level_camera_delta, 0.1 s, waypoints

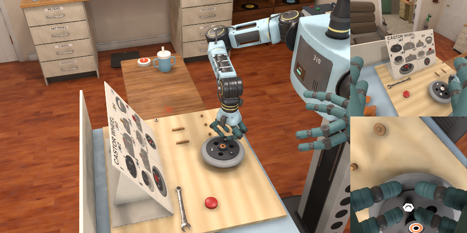R 157 878 985, 0 100 0, 81 0 -58, 13, tips 19 -15 109, 19 14 109, -19 14 109, -19 -14 109. L 267 496 606, -88 27 38, 37 -11 92, 112, tips 19 66 131, 19 -66 131, -19 -66 131, -19 66 131. Base. Camera 942, -3 62 79, 100 4 0

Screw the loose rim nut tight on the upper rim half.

R486501503500410500499t500501500i500499500m500500500r500500500 L500500500500500500500 B500500501
